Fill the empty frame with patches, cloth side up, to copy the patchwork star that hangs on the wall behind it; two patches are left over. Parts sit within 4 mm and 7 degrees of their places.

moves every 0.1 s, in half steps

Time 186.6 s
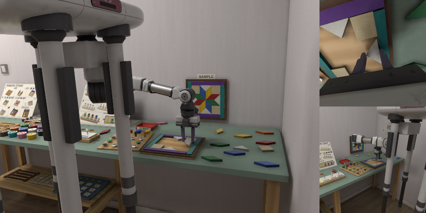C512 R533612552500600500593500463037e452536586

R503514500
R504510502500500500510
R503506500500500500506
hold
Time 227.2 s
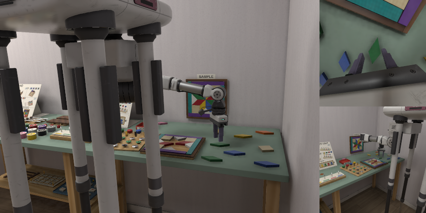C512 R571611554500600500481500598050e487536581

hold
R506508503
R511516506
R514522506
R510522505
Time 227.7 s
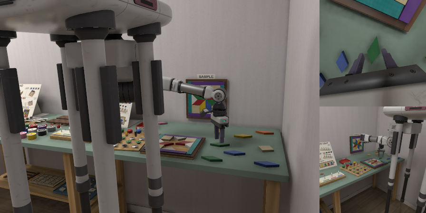C512 R573613555500600500481500598050e488538581

R506524503
R501522501
R500516500
R500506500
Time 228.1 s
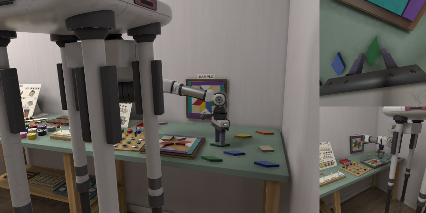C512 R574618556500600500481500598050e489540580

hold
R500500500500500500485
hold
hold
hold
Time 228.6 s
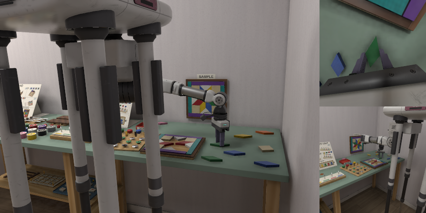C512 R574618556500600500481500598038e489540580

R500500500500500500495
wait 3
R500486500
R499470501500502500500
R491444503500510500500
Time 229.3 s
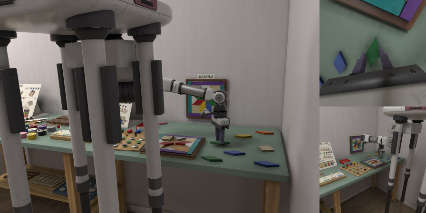C512 R573614556500600500482500598037e489538581

R477428505500518500500
R444438511500522500500
R414464517500524500500e410478512
R393484520500526500500e391488509
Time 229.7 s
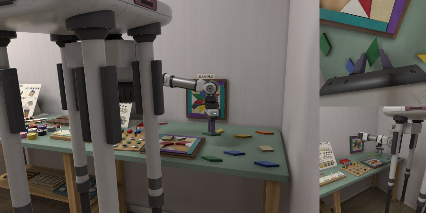C512 R560604558501600500498500600037e478531583

R390492520500526500500e390490502
R390498520499526501500e384492496
R392500519499526501500
R392500519499526501500
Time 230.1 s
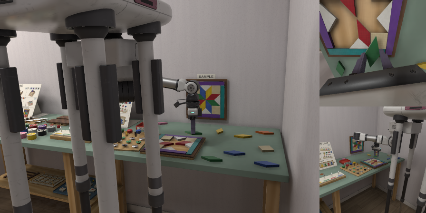C512 R538603562500600500517500599037e454530582

R393500520500524500500
R393502520500524500500
R395506519500524500500
R407514518500520500500
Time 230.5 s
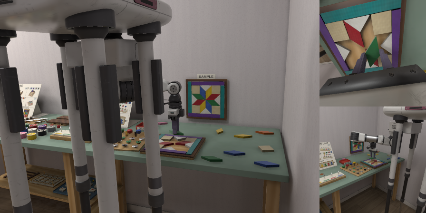C512 R516604566501600500534500594037e430527574

R426518514500512500500
R452524510
R472524505
R489516502
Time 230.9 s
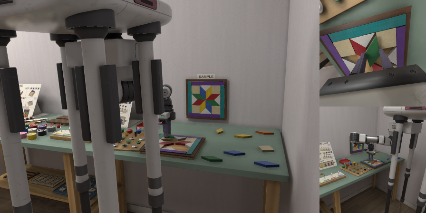C512 R506609568500600500537500593037e419528568

R497506500
hold
hold
R500512500
R501524499e503520503
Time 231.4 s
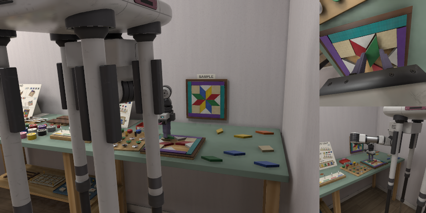C512 R506610568500600500537500593037e419528568

R501526499
R501520501
R499514501
R497510500500500500510
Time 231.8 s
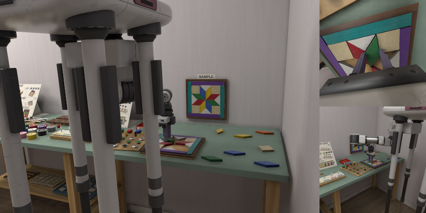C512 R507614568500600500537500593037e420532569

R497506500500500500506
hold
hold
hold
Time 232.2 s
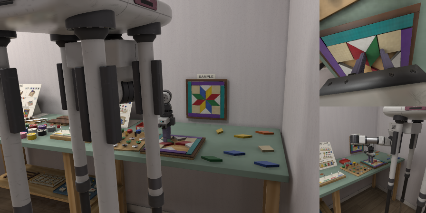C512 R506615568500600500537500593043e419532569

hold
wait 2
R500486500
R503470500500498500507
R520452504500492500500
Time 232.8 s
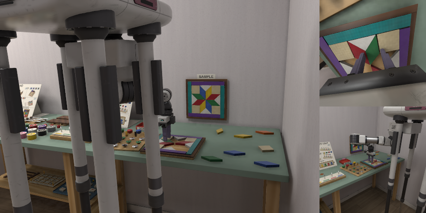C512 R506612568500600500536500593043e419530569

R544446506500486500500
R576460511500484503500
R599480515500484503500
R611494517500484500500
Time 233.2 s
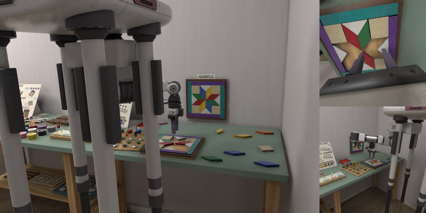C512 R520604570499600500527500596050e433527575

R611498517500482500500
R611500517500482500500
R611502517500482500500
R613502518501482499500
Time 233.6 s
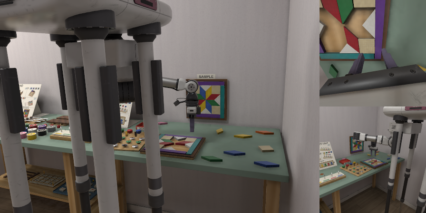C512 R543603573499600499514501599050e455529582

R611502517501484499500
R611500517501484499500e608516501
R611502517500482500500e609518494
R613502518500482500500
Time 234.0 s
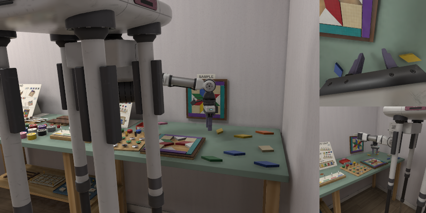C512 R566604577499600499502501600050e478532583

R613502518501484499500
R613500518501484499500
R611502517501482499500
R610506518503482500500
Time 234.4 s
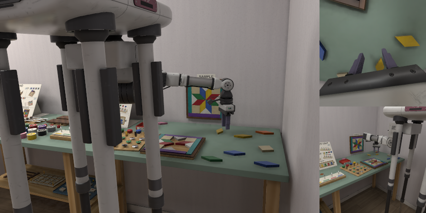C512 R587604580499600499491501600050e500535577

R607510518503484500500
R593516518501488499500
R573522514
R548528510501498499500
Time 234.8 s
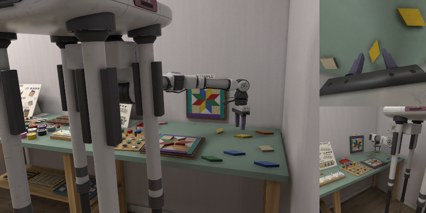C512 R609606583500600499481501598050e521538566

R528528507
R510520505
hold
hold
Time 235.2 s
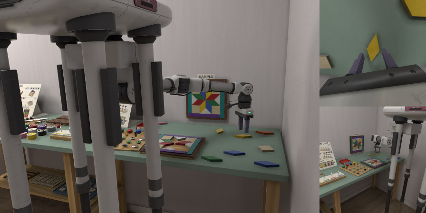C512 R612610584500600500480500598050e525541562

hold
R500516503
R498532504
R499538501
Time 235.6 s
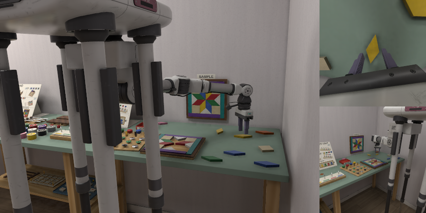C512 R612613584500600500481500598050e526542562

R500530500
R500516500
hold
hold
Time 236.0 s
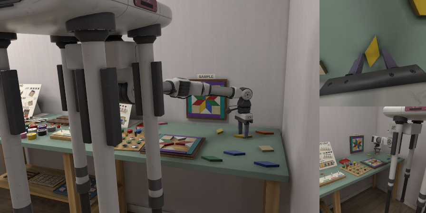C512 R612617584500600500480500598050e526545562

R499500499500500500485
hold
R500500500
hold
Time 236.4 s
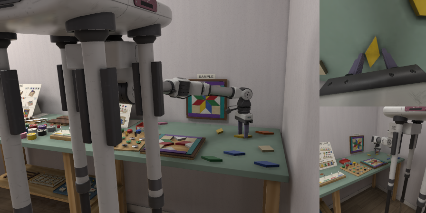C512 R612617584500600500480500598048e526544562

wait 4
R500500500500500500495
hold
hold
hold
R500486500
R497468500500504500500
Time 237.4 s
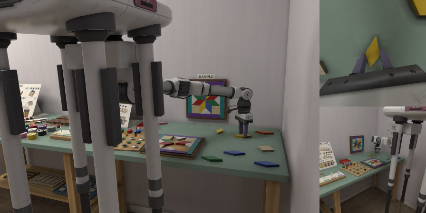C512 R612616584500600500481500598037e526544562

R489440500500528500500
R472428496500552500500
R442440491499568499500
R414466484497570500500
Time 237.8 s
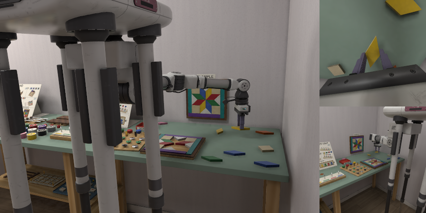C512 R606604583500600501511499599037e517537569

R397486481497572500500
R395494481499572501500
R395498481500572500500
R395500481499572501500
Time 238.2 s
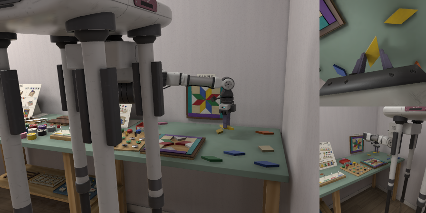C512 R585602579500600501558499581037e495533579

R393500479497572500500
R395500481497572500500
R395500481499572501500
R395500481499572501500
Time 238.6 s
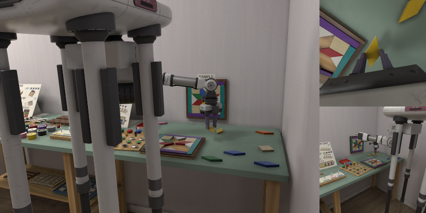C512 R564602575500600500591499542037e474532583

R395500481500572500500
R396502482500572500500
R396504482499572501500
R397506481499570501500
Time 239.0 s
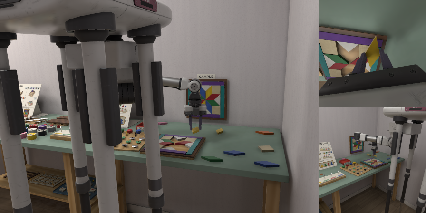C512 R545602572500600501600500499037e454530582

R407512482499556501500e410506480
R421520486500538500500e423510479
R447526490500520500500
R470528495
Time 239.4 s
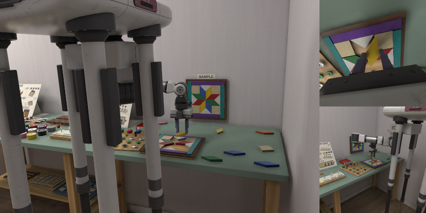C512 R526606568500600501593500463037e438531578

R487520498499500501500
hold
R500500500
hold
hold
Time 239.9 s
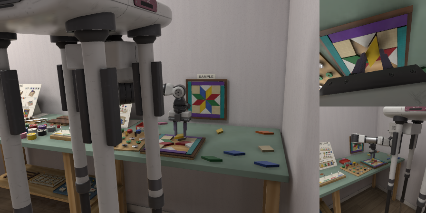C512 R524609568500600500593500463037e437532577

R501512499
R503522500
R503524500
R501518501
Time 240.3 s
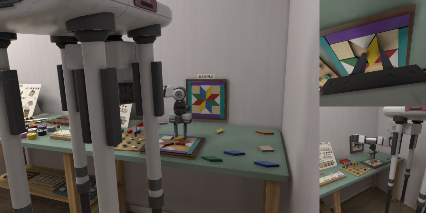C512 R525612568500600500593500463037e437534578

R501514499
R503512500500500500510
R503508500500500500506
hold
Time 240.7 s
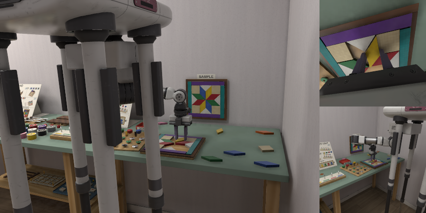C512 R525615568500600500593500463039e438535578

hold
hold
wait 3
R499486501
R503470500500498500523
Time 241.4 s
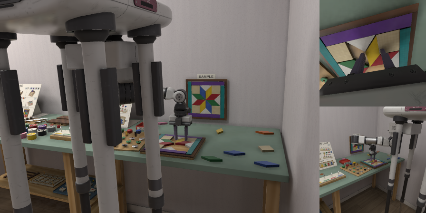C512 R525614568500600500593500463043e438535578

R519454494500496500500
R542446486500492500500
R570458479500490500500
R592478472500490500500
